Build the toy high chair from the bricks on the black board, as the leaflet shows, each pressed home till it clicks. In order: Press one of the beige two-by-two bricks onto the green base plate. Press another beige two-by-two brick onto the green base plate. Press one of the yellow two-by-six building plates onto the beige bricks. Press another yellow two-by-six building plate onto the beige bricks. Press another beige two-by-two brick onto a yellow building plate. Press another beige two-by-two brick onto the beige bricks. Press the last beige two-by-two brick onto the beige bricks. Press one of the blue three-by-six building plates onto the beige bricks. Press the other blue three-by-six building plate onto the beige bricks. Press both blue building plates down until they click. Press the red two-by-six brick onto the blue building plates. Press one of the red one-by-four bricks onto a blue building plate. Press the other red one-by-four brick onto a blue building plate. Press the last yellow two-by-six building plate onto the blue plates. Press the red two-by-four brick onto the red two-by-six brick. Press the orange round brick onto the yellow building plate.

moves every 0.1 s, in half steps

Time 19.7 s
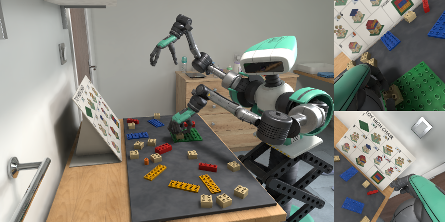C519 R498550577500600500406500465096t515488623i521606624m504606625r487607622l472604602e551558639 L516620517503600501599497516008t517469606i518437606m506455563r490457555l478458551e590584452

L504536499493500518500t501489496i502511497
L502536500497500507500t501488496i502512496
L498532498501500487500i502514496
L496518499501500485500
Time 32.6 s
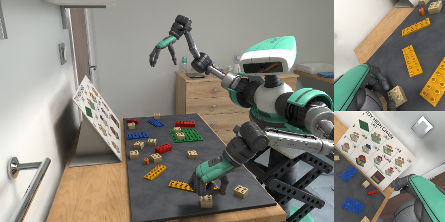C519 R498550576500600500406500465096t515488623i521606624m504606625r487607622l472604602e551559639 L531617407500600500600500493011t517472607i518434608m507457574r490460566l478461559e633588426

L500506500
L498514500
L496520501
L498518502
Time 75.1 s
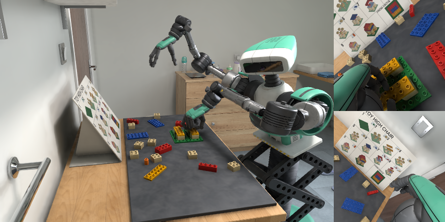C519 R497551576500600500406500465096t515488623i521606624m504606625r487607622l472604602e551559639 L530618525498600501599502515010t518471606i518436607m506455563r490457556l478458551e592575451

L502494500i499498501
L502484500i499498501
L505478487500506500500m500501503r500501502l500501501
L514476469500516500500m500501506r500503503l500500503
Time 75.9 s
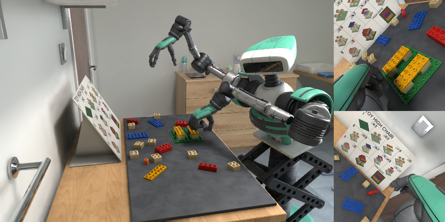C519 R497551576500600500406500465096t515488623i521606624m504606625r487607622l472604602e551559639 L538613507499600501599501485012t518472606i517434608m506456572r490460562l479460557e613578434

L555502372500564498500r500500502l500500502
L555502372498564498500r500500502
L555506372498562500500r500500502
L555508370500562500500r500500502
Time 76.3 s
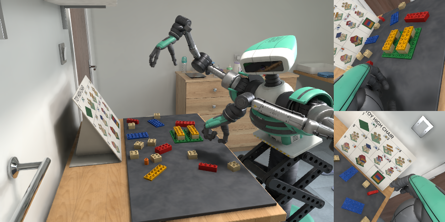C519 R497551576500600500406500465096t515488623i521606624m504606625r487607622l472604602e552559640 L550614481499600500582501443012t518472606i517434608m506456574r490460564l478460559e640585426

L554510374500560498500
L549512383498558498500r500500501
L538514410498546498500
L526514439500532498500
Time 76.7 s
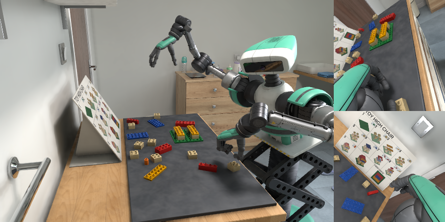C519 R498551576500600500406500465096t515488623i521606624m504606625r487607622l472604602e552559640 L560616458499600500555501417012t518472606i517434608m506456574r490460566l478460559e651587425

L514510469499516496500
L506506489500506498500
hold
hold
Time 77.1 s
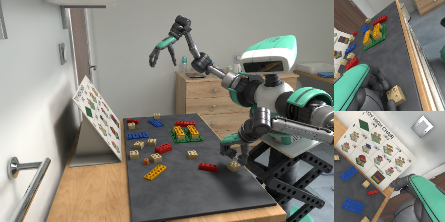C519 R497551576500600500406500465096t515488623i521606624m504606625r487607622l472604602e552559639 L562617454500600500549501413012t518472606i517434608m506456574r490460566l478460559e651588425

L496506503498502498500
L493514504
L495518503
L498516502
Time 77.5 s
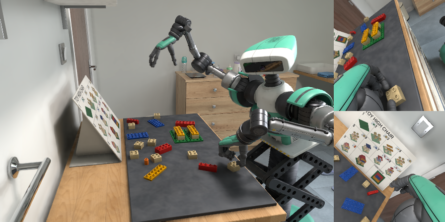C519 R497551576500600500406500465096t515488623i521606624m504606625r487607622l472604602e552559639 L561619454501600500548499412012t518472606i517434608m506456574r490460566l478460559e650588425

L502512502
L502510500
hold
L500502500
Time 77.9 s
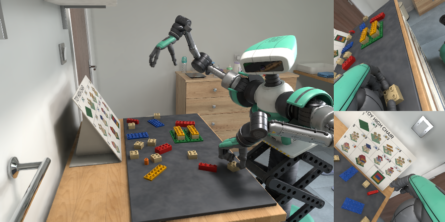C519 R498551576500600500406500465096t515488623i521606624m504606625r487607622l472604602e552558639 L561621455500600500548499412012t518472606i517434607m506456574r490460566l478460559e650588425

hold
Li500499500
Lt499497500i500502500
Lt500495500i501504500
hold
Lt500497500i500502501
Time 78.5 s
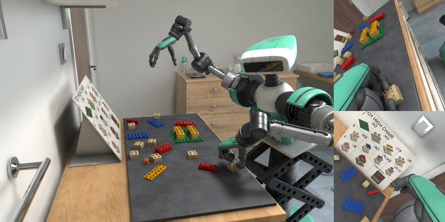C519 R497551576500600500406500465096t515488623i521606624m504606625r487607622l472604602e552559639 L561621455500600500548499412007t517469607i518437607m506456574r490460566l478460559e650588425

Lt500498499i500503499
Lt501494497i501507497m500500497r500500497l501500498
Lt502490495i502510495
L498492502m500500497r500500497l501500497
L493482508500502500500t502488495i502511495m500500497r500500497e492490500
L481472524500504500500m500500497r500500497l500500498
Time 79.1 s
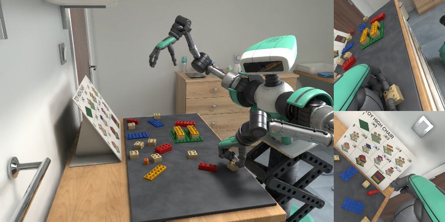C519 R497551576500600500406500465096t515488623i521606624m504606625r487607622l472604602e552558640 L561621455501600500548499412007t518469607i518437607m506456570r490460563l479460556e650588425

L467470546500508500500t501488494m500500497r500500497l500500498
L448474572500510500500m500500497r500500497l500500498
L433474590500514500500
L425476599500514500500m500500497r500499498l500499498e391488519
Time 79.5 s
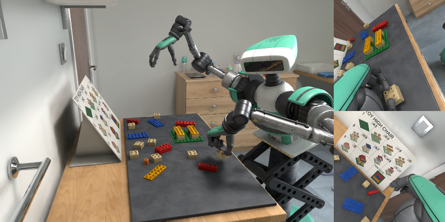C519 R497551576500600500406500465096t515488623i521606624m504606625r487607622l472604602e552558640 L551614468501600500541499409007t518469607i518437608m506456566r490460559l479460554e635587426

L425480601500516500500e393484526
L425484601500516500500e391484537
L425486601500516500500m500499498r499499499l500499499e393488547
L423486602500514502500e396486559
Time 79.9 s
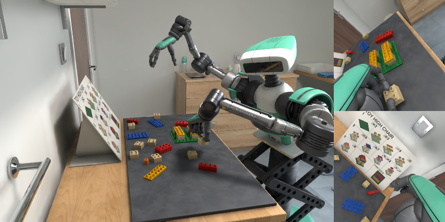C519 R497551576500600500406500465096t515488623i521606624m504606625r487607622l472604602e551559639 L535611489502600499531499405007t518469607i518437608m506456564r490459557l478459552e612584434

L425490601500514502500e400488568
L428492597500514502500r500499499l500499499e411488572
L434498587500512502500e419492574
L448502566500510502500e441496561
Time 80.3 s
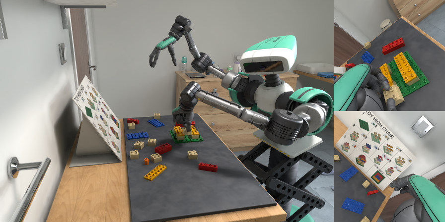C519 R497551576500600500406500465096t515488623i521606624m504606625r487607622l472604602e552559639 L520609509502600499521499402007t518469607i518437608m506455563r490458556l478458551e593581448

L466506544500506502500e464498542
L486506519
hold
hold
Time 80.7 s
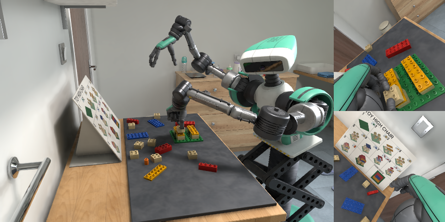C519 R497551576500600500406500465096t515488623i521606624m504606625r487607622l472604602e552558640 L516610515501600499518499402007t518469607i518437608m506455563r490458556l478458551e589581454

hold
L500504502
L499506504500502502500
L500508502
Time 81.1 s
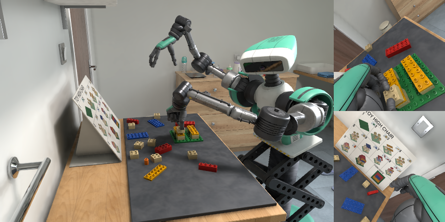C519 R497551576500600500406500465096t515488623i521606624m504606625r487607622l472604602e552558640 L516611515501600499518499402007t518469607i518437608m506455563r490458556l478458551e589581454

L500506500
L502506500
L500506502
L500516502496500499500
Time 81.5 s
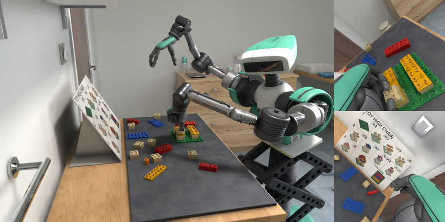C519 R497551576500600500406500465096t515488623i521606624m504606625r487607622l472604602e552558640 L516612515500600499518499402007t518469607i518437608m506455563r490458556l478458551e589582454

L500526502491500498500
L500536502489500496500
L500544500
L502546498506502499500
